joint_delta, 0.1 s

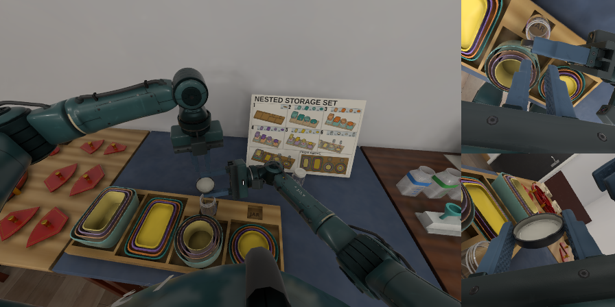R joints 39 2 -46 54 -60 75 17, 437 129 149, -34 94 -1, 37 14 92, 54. L joints 81 37 -78 106 85 -98 88, 435 131 232, 0 -1 -100, 35 -94 0, 17. Torso joints 418. Base. Head 8 43. Camera 111 11 591, 72 10 -68, 14 -99 0

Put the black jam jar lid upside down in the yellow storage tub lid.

R512507471494533491738490 B500500500 E501500
